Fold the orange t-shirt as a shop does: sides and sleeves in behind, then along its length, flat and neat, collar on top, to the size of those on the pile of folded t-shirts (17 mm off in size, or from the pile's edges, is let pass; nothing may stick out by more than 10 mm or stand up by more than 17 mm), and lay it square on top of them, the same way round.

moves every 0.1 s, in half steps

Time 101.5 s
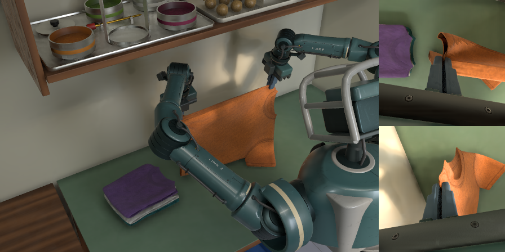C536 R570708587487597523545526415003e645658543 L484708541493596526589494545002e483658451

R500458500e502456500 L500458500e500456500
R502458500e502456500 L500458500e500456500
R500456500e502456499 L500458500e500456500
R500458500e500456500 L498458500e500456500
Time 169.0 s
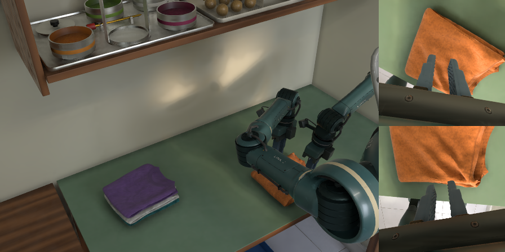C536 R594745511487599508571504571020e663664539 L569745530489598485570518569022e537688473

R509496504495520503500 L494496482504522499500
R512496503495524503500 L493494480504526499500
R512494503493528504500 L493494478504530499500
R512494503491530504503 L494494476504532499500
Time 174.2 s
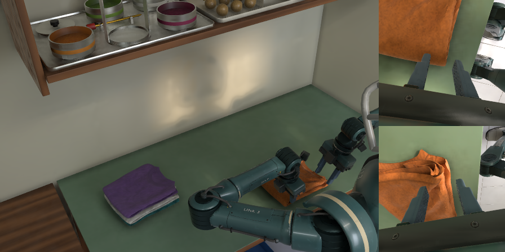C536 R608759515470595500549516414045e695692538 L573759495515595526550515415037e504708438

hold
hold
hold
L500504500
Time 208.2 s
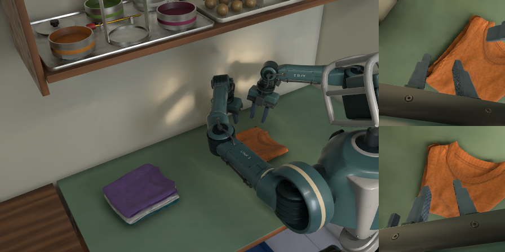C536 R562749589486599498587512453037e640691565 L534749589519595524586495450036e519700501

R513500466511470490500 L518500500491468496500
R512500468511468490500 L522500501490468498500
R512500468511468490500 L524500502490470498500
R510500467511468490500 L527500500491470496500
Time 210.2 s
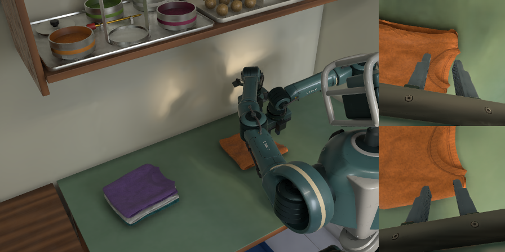C536 R572749563502596529588484545037e642680564 L558749591512599510588485545036e544697511

hold
hold
hold
B499502500
B499506500
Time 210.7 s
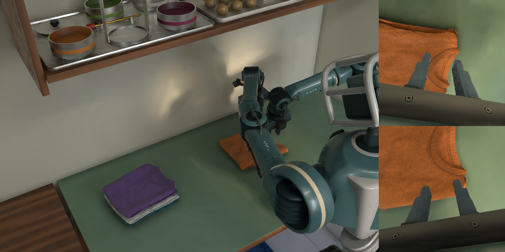C536 R572749563502596529588485545037e642680564 L558749591512599510588485545036e544697510

B500512500
B500519500
B500525500
B499530500
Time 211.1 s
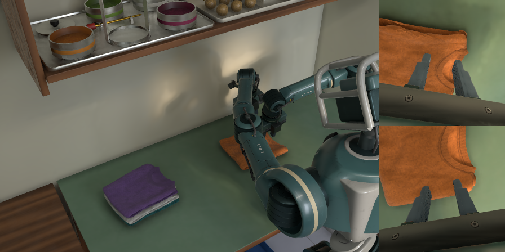C536 R565749560502596529588485545037e636680560 L552749587512599510588485545036e538697507

B499533500
B500534499
B500535499
B500535500
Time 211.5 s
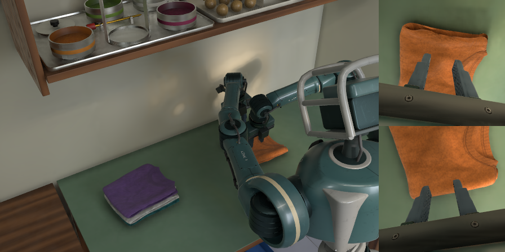C536 R553749553502596529588485545037e623680553 L539749580512599510588485545036e526697500

B499533500
B499530500
B499524500
B500519500
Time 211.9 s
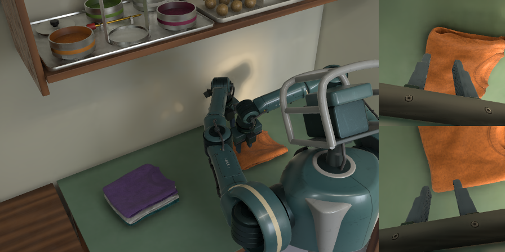C536 R542749546502596529588485545037e612680546 L528749573512599510588485545036e515697493

B500513500
hold
hold
hold
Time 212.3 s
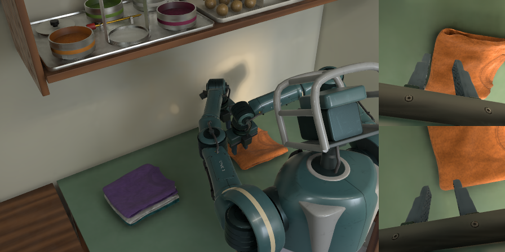C536 R539749544502596529588485545037e609680545 L525749572512599510588485545036e512697491

hold
hold
hold
hold
R497500497 L496502499500500502500
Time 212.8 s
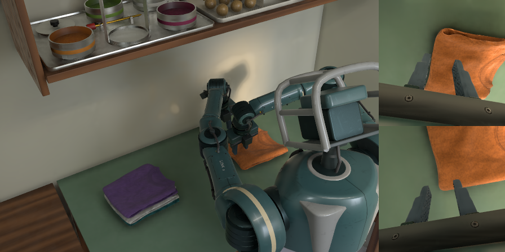C536 R539749544502596529588485545037e609680545 L525749572512599510588485545036e512697491

R493502496500498502497 L489502495499498504500
R487504493497494505500 L479504493499496506500
R482506489496492509500 L469506490498492510496
R475508484495492511500 L460508486497490514500
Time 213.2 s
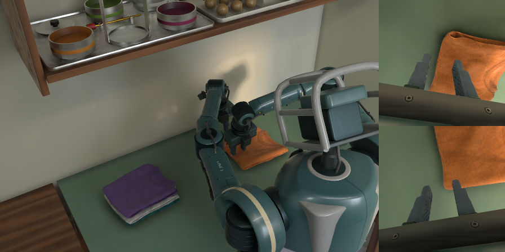C536 R536749543498596527587489548034e609681545 L521750570507599509587489548036e508697491

R470510480495490513496 L453508482498490516493
R466510477495488513500 L447510481498490518500
R466510477494488515497 L445510480495488519500
R466510477492488515500 L447510481496488517500
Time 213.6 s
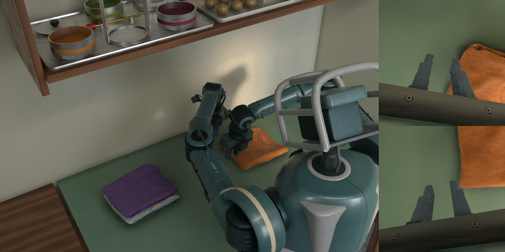C536 R530751538487597522584499555027e608684545 L511751566494600507584502555029e501697489

R468508480493490513500 L451508482496488517496
R471506483495490511500 L457508483496490516500
R477506486496492509500 L466506487497492512500
R486504490496494507500 L475504492498496508500
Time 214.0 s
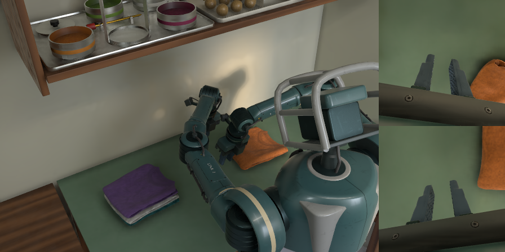C536 R524753534477596517579508561027e607687546 L502753562483598503579512560025e497696487

R491502496499498506497 L485502494499498506500
R497502497500498502497
R498502500500500500500
hold
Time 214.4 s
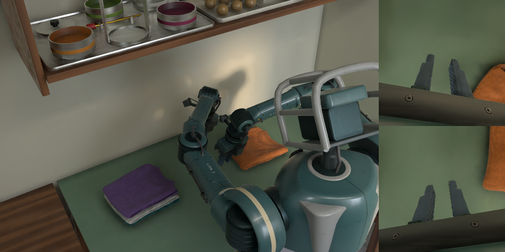C536 R523753533475596515578510562024e607688546 L500753562480598502578514561025e496696487

hold
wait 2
B500498500
B500495498
B501490496
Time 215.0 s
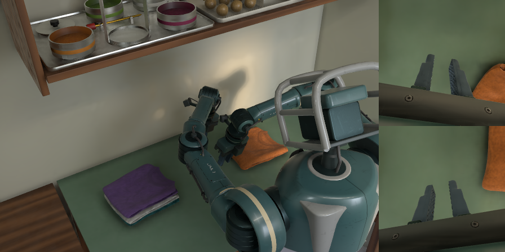C536 R523753534475596516578510561024e608688546 L501753562480598502578514561025e497696487

R502500500 B502484493
B502478491
B502474489
L500500500 B502470488
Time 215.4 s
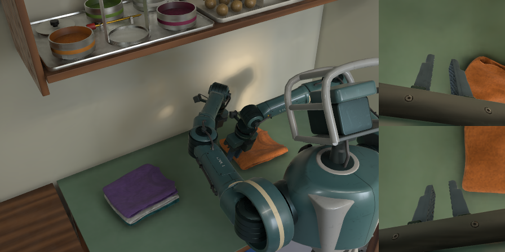C536 R533753540476596516580510559024e618688550 L511753569480598503580514559025e505696494

B502467487
B502465486
B503464486
L500500500 B503463485
